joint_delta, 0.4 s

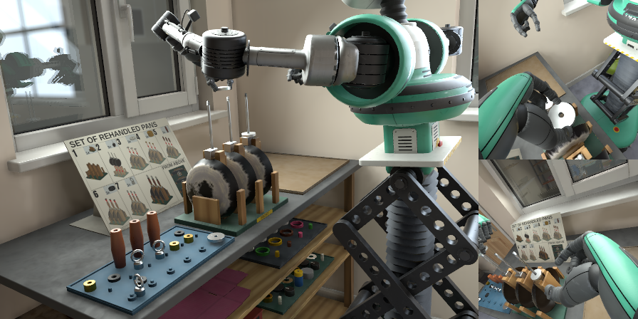R joints 76 105 -70 137 131 -25 32, 390 -182 383, 1 88 -47, 100 -2 0, 21, tips 14 22 125, 15 72 126, 6 43 74, -10 40 66, -22 39 59. L joints 101 34 -80 64 135 -108 -51, 462 142 391, -41 9 -91, 23 97 0, 24, tips 15 -20 124, 16 -72 125, 6 -45 63, -10 -43 56, -22 -42 51. Torso joints 286. Base. Camera -275 1145 490, 55 -80 -25, -83 -56 -6

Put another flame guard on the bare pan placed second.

R500500500500500500501500t500500500i500500500m500500500r500500500l500501500 L488452502471486524503485t501483497i502518496m500501500r500501500l500500500 B500500500
